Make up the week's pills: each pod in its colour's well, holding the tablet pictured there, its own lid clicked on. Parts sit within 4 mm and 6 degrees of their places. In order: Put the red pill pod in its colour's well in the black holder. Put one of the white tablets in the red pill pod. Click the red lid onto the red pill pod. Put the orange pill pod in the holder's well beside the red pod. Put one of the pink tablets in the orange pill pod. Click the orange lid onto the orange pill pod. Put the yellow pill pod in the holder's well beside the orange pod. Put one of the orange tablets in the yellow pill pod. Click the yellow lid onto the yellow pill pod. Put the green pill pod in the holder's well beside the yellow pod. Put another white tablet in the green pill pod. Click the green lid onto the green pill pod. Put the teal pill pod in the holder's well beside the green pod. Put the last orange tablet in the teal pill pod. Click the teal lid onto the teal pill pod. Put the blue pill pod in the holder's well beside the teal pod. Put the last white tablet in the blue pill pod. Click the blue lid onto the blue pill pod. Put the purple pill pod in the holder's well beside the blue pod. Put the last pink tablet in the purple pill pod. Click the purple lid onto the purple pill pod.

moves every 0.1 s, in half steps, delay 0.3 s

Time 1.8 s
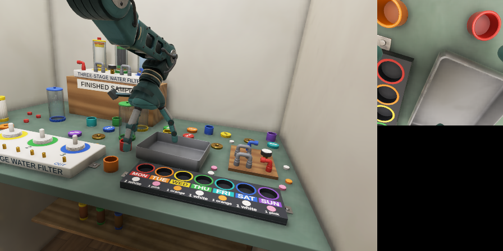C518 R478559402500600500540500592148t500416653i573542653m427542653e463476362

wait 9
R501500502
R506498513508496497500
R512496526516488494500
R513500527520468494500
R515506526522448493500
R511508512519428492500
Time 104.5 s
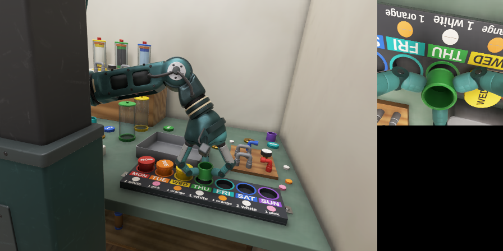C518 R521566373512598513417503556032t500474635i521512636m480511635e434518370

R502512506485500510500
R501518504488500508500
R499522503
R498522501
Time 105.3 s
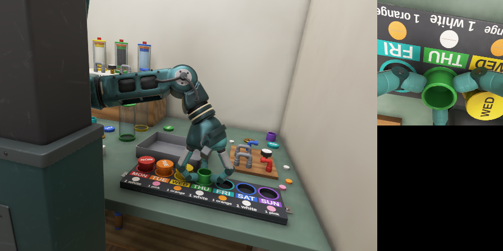C518 R521572373507600506417503555032t500474635i521512636m480511635e437518368

Rt500498500i502501500m499501500
Rt500498500i502501500m498501500
Rt500497500i503502500m498501500
Ri502501500
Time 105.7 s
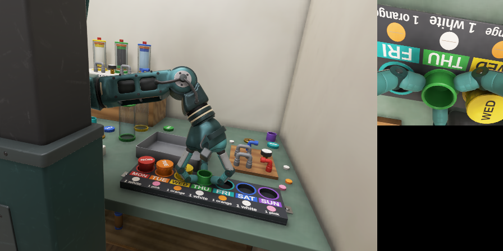C518 R521572373507600506417503555036t500472635i523513636m479512636e437518368

Rt500499500m497502500
Rt500500501
Ri501500500
hold
hold
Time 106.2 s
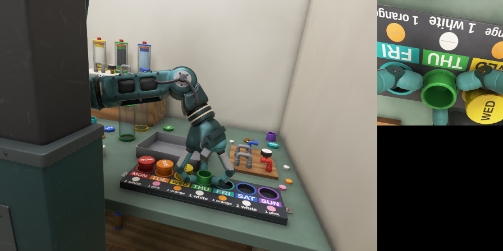C518 R521572373507600506417503555042t500470635i525515636m476514636e437518368

R501484502
R503466508500498500500t500504500i498499500m502499500
R513452530500492500500t500506500i496498500m504498500
R523446557498486501500
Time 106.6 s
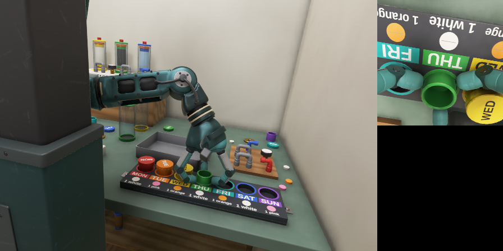C518 R521572373507600506417503555043t500470636i526515636m475515636e437518368

R538452585497480502500t500504500i496498500m504498500
R547466610497478502500t500503500i496498500m504498500
R552482621498480504500t500499500i499499500m501500500
R552494624498482504500t500502498i495497497m505497497
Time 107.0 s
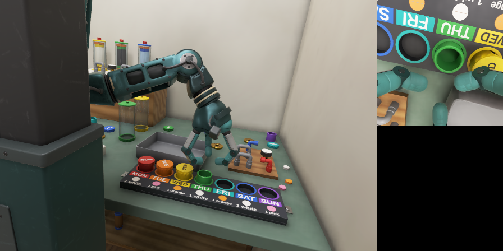C518 R524561382507600505413503549035t500475636i523513636m478513636e442519368

R552500621498486504500t500501500i498499500m501499500
R550504623498490504500t500502499i496498498m504498498
R550510623499494503500t500506497i491495496m509495496
R551518620499496503500t500501500i499500500m501500500
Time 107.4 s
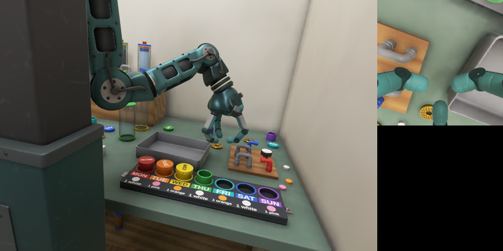C518 R535558408504600503407503536028t500477635i519511635m482511635e461520375

R549528614498498501500t500499502i503502503m497502503
R544536605498500501500
R533542579i503502502
R523542552
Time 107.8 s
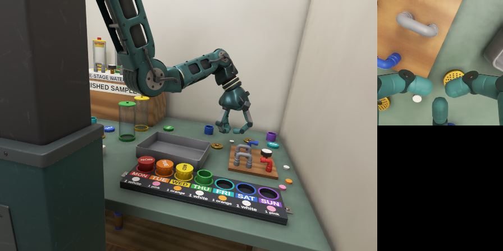C518 R546561434501600501405501532018t500481635i514508634m486508634e479514393

R512540526
R506530508500500500500
R500518500
R500506500
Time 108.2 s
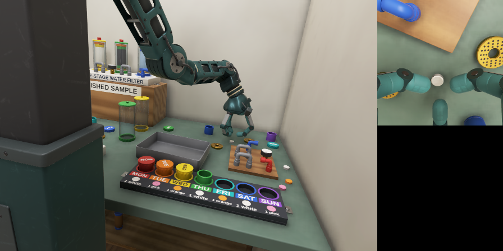C518 R552570450500600500405500532026t500478637i519511637m482511637e489505407

hold
hold
R498506501
R499512503
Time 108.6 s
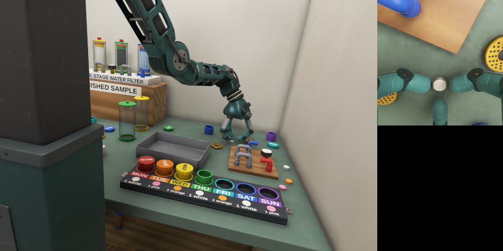C518 R552573451500600500405500532026t500478637i519511637m482511637e491503409

R499514503
R501514502t500504500i497498500m503498500
R500512500t500506500i495497500m505497500
hold
R500502500t500504500i495497500m505497500
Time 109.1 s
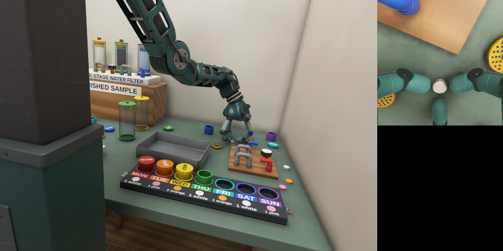C518 R552575451500600500405500532026t500478637i519511637m482511637e491502410

Rt500504500i495497500m505497500
Rt500501500i495497500m502499500
Rt500501498i497498497m503498497
R499502498t500502497i495497495m505497495
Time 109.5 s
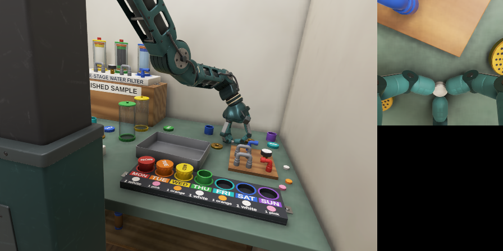C518 R552577451500600500405500532015t500484637i514508637m486508637e492502410

R499498498i497498496
R499484498t500504498
R498470497i496497497m505497497
R492454481500498500500t500505497i495497496m506496496
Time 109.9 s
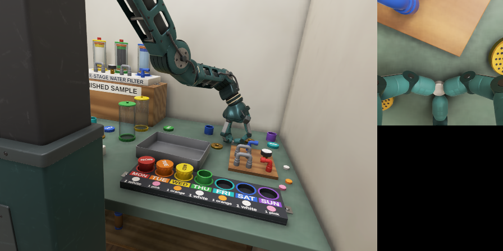C518 R552576451500600500405500532012t500484636i512507636m488507637e492502410

R484442462501496502500i494496496
R472440432501492502500t500506496i493496495m507495495
R463442409500490500500
R456454390500490500500
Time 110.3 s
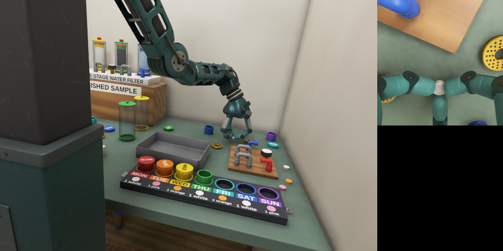C518 R552570449500600500405500531012t500485636i512507636m488507636e489505407

R451468384498492501500
R451482379498494501500i493495495m508495495
R451490379498496501500
R451498379
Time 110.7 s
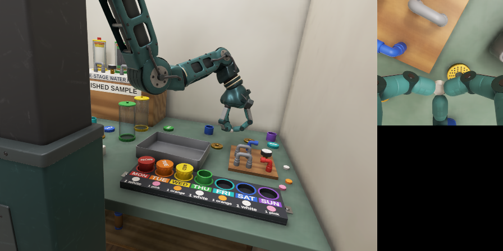C518 R544558431501600501403500525012t500485636i512507636m488507636e479514392

R451506379
R451512384498504501500
R455514388498510501500
R458520401500512500500i493495495m508494494
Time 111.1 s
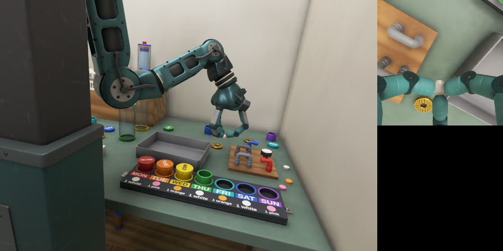C518 R534555405500600501402500522012t500485636i512507636m488507637e463520376

R466526420500510500500
R477534443497508499500
R487538466497506499500i493495495m508494494
R493534483i493495495m508494494
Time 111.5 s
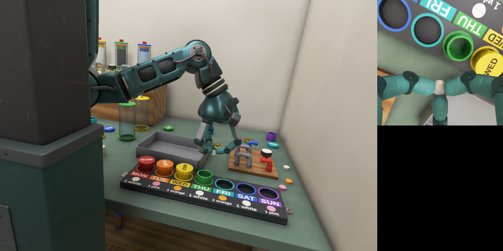C518 R524559381500600501404500528012t500485636i512507636m488507637e446520369

R498528494i493495495m508494494
R500516500i493495495m508494494
Ri493495495m507494494
Ri493495495m507494494
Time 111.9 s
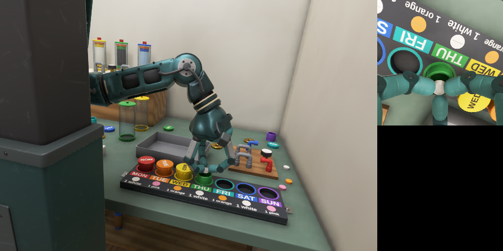C518 R520566372500600500405500532012t500485636i512507636m488507637e439519370

Ri493495495m507494494
Ri493495495m507494494
R502500503i493495495m507494494
R502500506t500505496i495496496m506495495
Rt500502499i498499499m502498499
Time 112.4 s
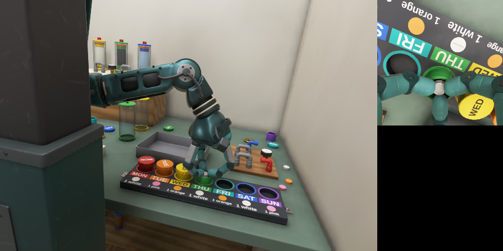C518 R520568372500600500405500532012t500485636i512507636m488507637e439519369

Rt500499500i501500500m499500500
Rt500498500i501501500m499501500
Rt500497500i502501500m498501500
Rt500497500i503502500m497502500
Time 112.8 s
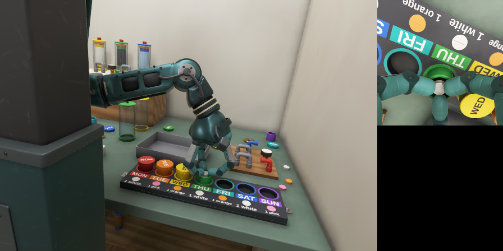C518 R521568373500600500405500532012t500485636i512507636m488507637e439519369

Rt500495500i505503500m494503500
hold
hold
hold
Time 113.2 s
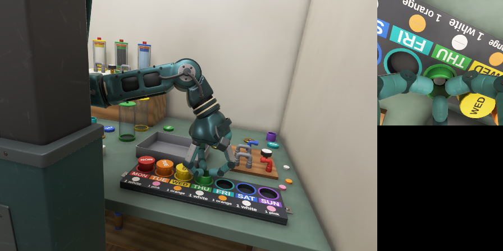C518 R521568373500600500405500532018t500482636i514508636m486508636e439519369

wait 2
R500498500t500501500
R499490506
R497480509
R497472514
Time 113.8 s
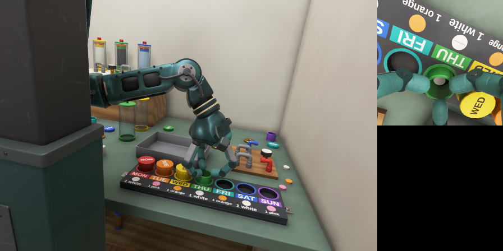C518 R521568373500600500405500532026t500478636i518510636m482511636e439519369

R497470514
R499476510
R500484507
hold
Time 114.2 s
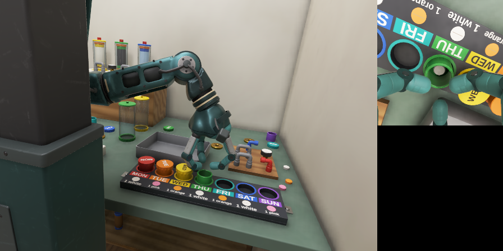C518 R520563375501600500405500532026t500479636i518510636m481511636e439519369

hold
hold
R496492508
R492486520501496502500t500497500i503502500m498501500
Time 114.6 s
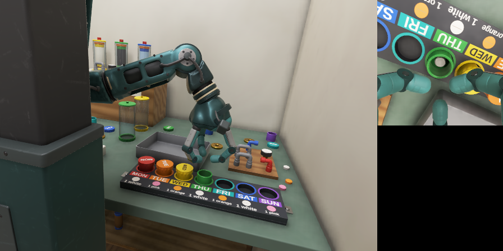C518 R520560376500600500405500532026t500479636i518510636m481511636e440519368

R486488548501486502500t500491500i508504500m493504500
R478492575501480502500t500488502i510506502m490506502
R469496598501472502500
R463496614501468502500i505503501m495503501
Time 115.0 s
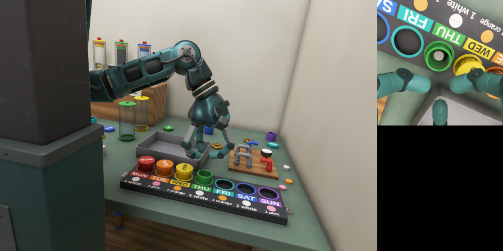C518 R519559379500600500404500529028t500477636i519511636m481511636e441519368

R461498622502468503500t500499500
R462498624502470503500
R461500622502472503500
R461502625505476504500
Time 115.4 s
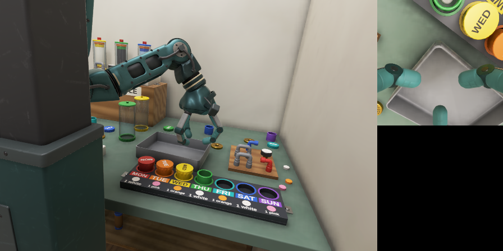C518 R512557401499600500400499509049t500467638i528516638m472516638e444519364

R462504624505480504500
R462506624502484503500
R461512622502488503500
R462518619505492504500
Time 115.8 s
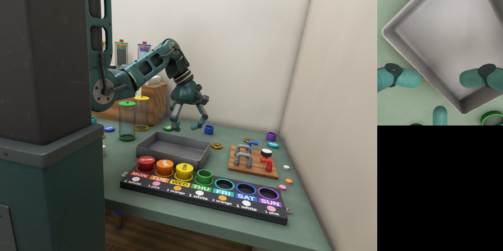C518 R503558428497600501401497489050t500467638i529517638m471517638e454520370

R464526615
R467532606502498503500
R474538584
R481540561
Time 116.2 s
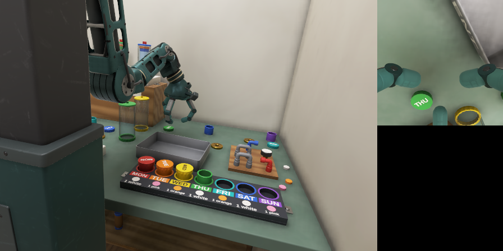C518 R494561454495600502402495481050t500467638i529517638m471517638e460519386

R489536534
R494528513
R499516503
hold
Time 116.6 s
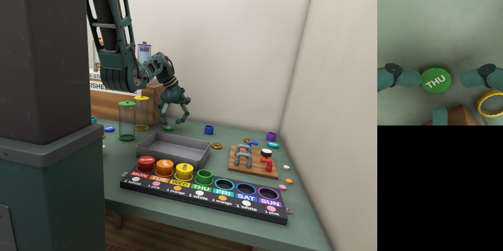C518 R489569471494600502402494480050t500467638i529517638m471517638e461515400

R502500499
hold
R500502500
R500508500
R501514502
